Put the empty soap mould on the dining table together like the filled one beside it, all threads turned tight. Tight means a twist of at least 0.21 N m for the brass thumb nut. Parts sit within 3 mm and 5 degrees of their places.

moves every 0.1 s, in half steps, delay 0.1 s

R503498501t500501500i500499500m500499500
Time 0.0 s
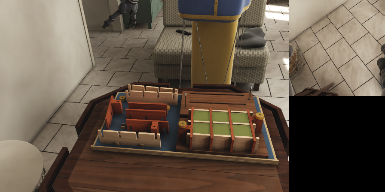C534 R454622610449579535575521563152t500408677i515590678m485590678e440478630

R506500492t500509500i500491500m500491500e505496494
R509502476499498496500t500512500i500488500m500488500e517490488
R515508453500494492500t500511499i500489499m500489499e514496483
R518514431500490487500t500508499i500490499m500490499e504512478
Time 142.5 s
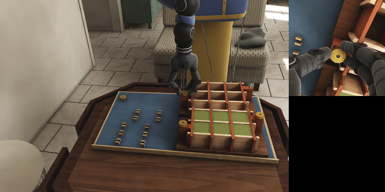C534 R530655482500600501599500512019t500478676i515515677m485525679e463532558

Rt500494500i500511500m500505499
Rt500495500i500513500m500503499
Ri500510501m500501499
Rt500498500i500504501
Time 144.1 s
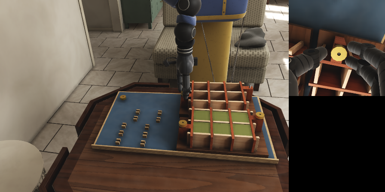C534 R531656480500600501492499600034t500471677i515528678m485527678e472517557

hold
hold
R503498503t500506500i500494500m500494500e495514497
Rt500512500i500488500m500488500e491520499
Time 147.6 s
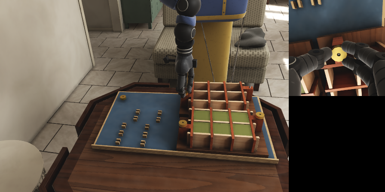C534 R531656481500600501538499593017t500480676i515517677m485521678e466526557

Rt500497500i500503500m500503500
Rt500497500i500504500m500503500
Rt500494500i500508500m500505500
Ri500509500
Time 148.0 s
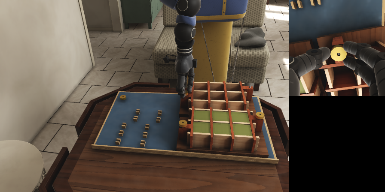C534 R531656481500600501539499592024t500476676i515521677m485524678e466526557

hold
Ri500502500
hold
Rt500499501i500499501
hold
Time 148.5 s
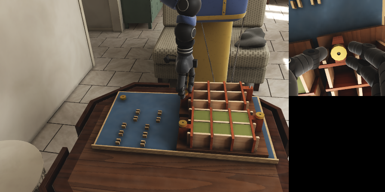C534 R531656480500600501539500592035t500471676i515529678m485528678e467527557

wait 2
R501478504
R497460505m500501500
R474448512500502500500e479472521
R448450522500504500500e459472536
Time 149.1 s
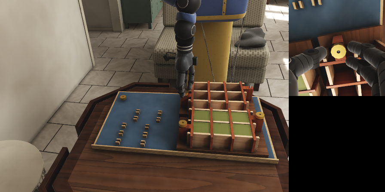C534 R531653481500600501539500592035t500470677i515528678m485528678e466524558

R420478533500504500500e439492546
R406512540500506500500e431512549
R398530542500506500500e431522549
R400528542500506500500e431522553
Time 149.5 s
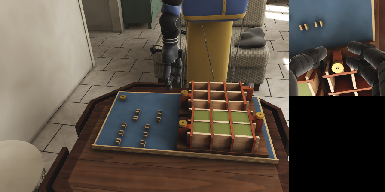C534 R515648487500600500542500591036t500470677i515528678m485529678e454521568

R400528544500508500500e435522554
R402526543501508502500
R400526544501506502500
R402526541500506500500
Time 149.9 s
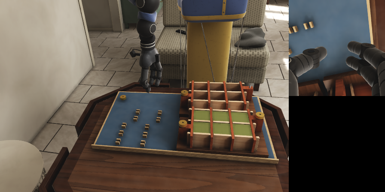C534 R493655496500600500547500588036t500470677i515528678m485529678e439525580

R397528540500508500500e445524559
R404528540501508502500e448538556
R411528538501506502500e450552553
R424528532
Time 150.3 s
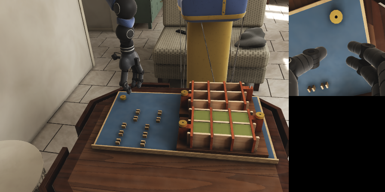C534 R471661505500600500551500586036t500470677i515528678m485529678e427531594

R450524522500502500500
R478520511
R495510504
hold
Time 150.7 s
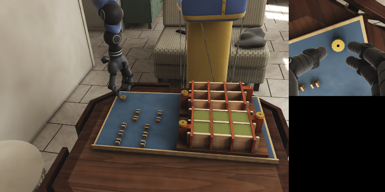C534 R460667509501600501553499585036t500470677i515528678m485529678e421537601

hold
hold
R503514503501500502500
R503534503t500502500i500498500m500497500
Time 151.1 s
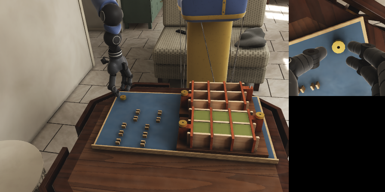C534 R459668509500600500553499585036t500470677i515528678m485529678e421537601

R503540503t500504499i500497499m500498500
R503532501t500502500i500498500m500498500
R503516501
R503504503
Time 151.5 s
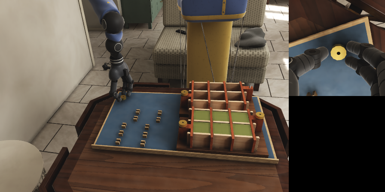C534 R460676509500600501553499585031t500473677i515526678m485527678e421541599

hold
Rt500505500i500495500m500496500
hold
Rt500506500i500494500m500496500
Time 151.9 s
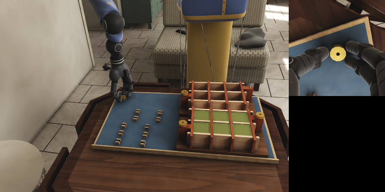C534 R460676510500600501553499585029t500474677i515525678m485526678e421542599

Rm500496500
Rt500503499i500498499m500499500
Rt500505498i500496498m500497499
Rt500506497i500495498
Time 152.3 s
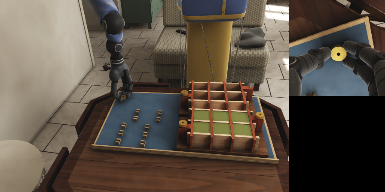C534 R460676510500600501553499585020t500479677i515521678m485522678e421542599

Rt500505498i500496499m500497499
Rt500506498i500495499m500496499
Ri500494498m500495498
Rt500506498
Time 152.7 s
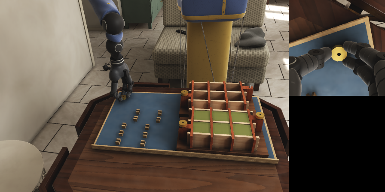C534 R460676510500600501553499585018t500480676i515520678m485522678e421542599

R503492501
R503480501m500495499
R506462500t500507498e504482499
R516436499500488500500i500494498
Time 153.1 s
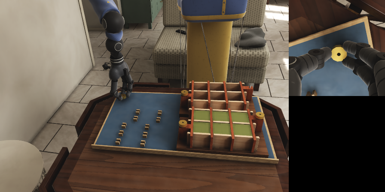C534 R460674510500600501553499585018t500480676i515520678m485521677e421541599

R531414499500474500500
R557414495500460500500
R581428490500450500500e532456467
R600450486503444501500
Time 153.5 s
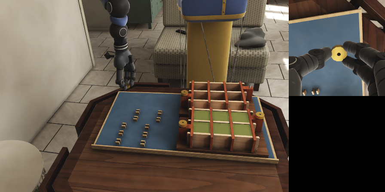C534 R469658508500600500533500595018t500480676i515520678m485521678e423533599

R608468485503440501500
R615482485502434499500t500506498
R615488485499432498500i500495499e556482439
R615492487499430498500e561478439
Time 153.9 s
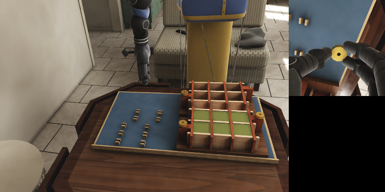C534 R488652505499600501493499600018t500480676i515520678m485521678e433525588

R615492487499428498500e566480437
R615492485500426500500
R615490485500426500500t500505498m500496498
R613492486499426498500
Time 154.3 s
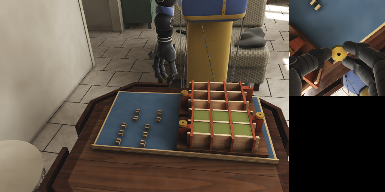C534 R516651501499600501437499578018t500480676i515520678m485521678e447520574

R615492485499424498500m500496499e579484444
R613492486500426500500e586478446
R615490485500426500500e588484447
R615490485499426498500e590488451
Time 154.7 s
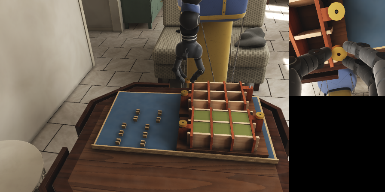C534 R540650498499600501405499532018t500480676i515520678m485521678e465515562

R613492486501428497500e591484457
R612492488499430498500
R615490485499430498500
R615490485500434500500
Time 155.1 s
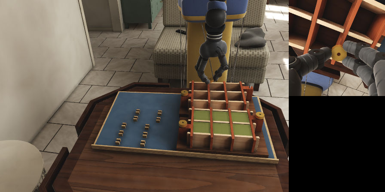C534 R564649494499600501402500479018t500480676i515520678m485521678e485511552

R615492485500436500500
R615494487499438498500
R609496487499444498500
R597500489497454499500
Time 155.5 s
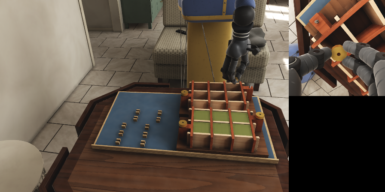C534 R586648491499600501420500441018t500480676i515520678m485521678e508508545

R581504492497464499500e579502486
R549508495500478500500
R524506497
R508504500499498498500
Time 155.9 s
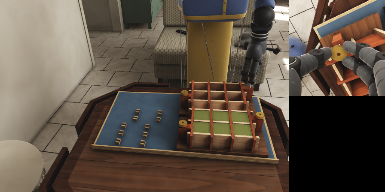C534 R602650489499600501439500421018t500480676i515520678m485521678e524507542

R503500501
hold
hold
R500498500498500501500
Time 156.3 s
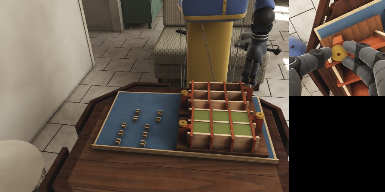C534 R603651488500600501440501420018t500480676i515520678m485521678e525508542

R497498499
R498500501
R499504503
R501508502
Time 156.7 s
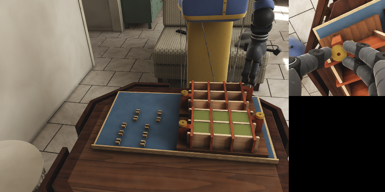C534 R603651488500600500440500420018t500480676i515520678m485521678e524508542

R503508501499500503500
R503508501
R503508501
R501508502
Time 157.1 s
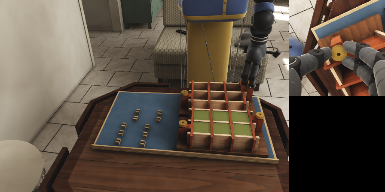C534 R602653488499600500440499420018t500480676i515520678m485521678e525509542

R501506502
R503502501
hold
hold
hold
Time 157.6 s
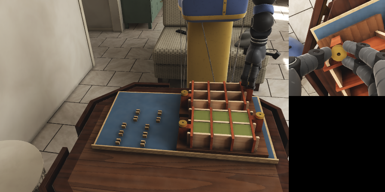C534 R602655488499600500440499420018t500480676i515520678m485521678e525510541

hold
R503498501500544500500
R503500501499588498500
R503500501499606498500
R502498499500604500500
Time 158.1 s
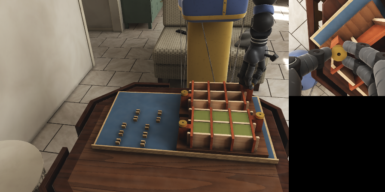C534 R603655488499600500413499451018t500480676i515520678m485521678e522514540

R503500501500602500500
R503500501500600500500e484544490
R501500502500600500500
R501500502500602500500
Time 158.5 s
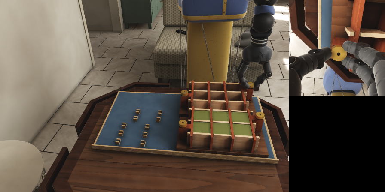C534 R603655487499600500403499524018t500480676i515520678m485520678e517524538

R501500502500602500500
R501500502500602500500e487542493
R501500504498602501500
R501500504498602501500
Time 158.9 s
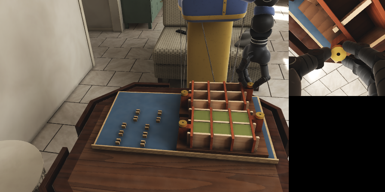C534 R602655487499600500447500585018t500479676i515519678m485520678e514532537

R501500504500600500500e492536496
R501500504500602500500
R501500504500600500500
R501500504500598500500
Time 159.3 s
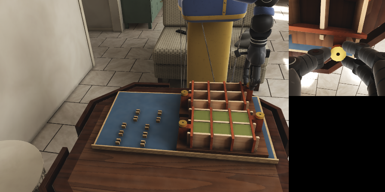C534 R602655487499600500511500599018t500479676i515519678m485519677e511539536

R501500504500596500500
R502500506498596501500e493532498
R502500506498596501500
R502500506500596500500e497524499
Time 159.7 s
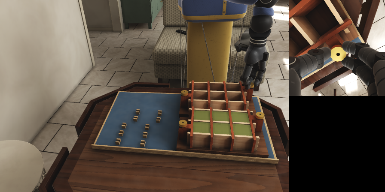C534 R601655487499600500580501560018t500479676i515519678m485519677e509546536

R502500506500592500500e500498500
R502500506500592500500e500496500
R504500505498594501500
R504500505500594500500e500504500
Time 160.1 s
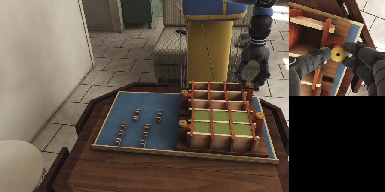C534 R601655487499600500600501504018t500479676i515519678m485520677e508547536

R504500505500592500500e506488500
R504498505498590501500m500496499
R504498505498590501500m500496498e497520499
R504500505499588498500m500495498e502498499
